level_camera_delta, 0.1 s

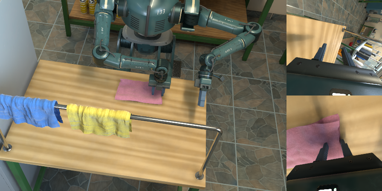R 176 1396 1100, 0 100 0, 99 0 -11, 40. L 362 1253 935, -9 65 -75, -8 -76 -64, 49. Base. Camera 2210, 6 79 61, 100 -7 0

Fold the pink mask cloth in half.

R498503500500500499497 L500500500 B500500500
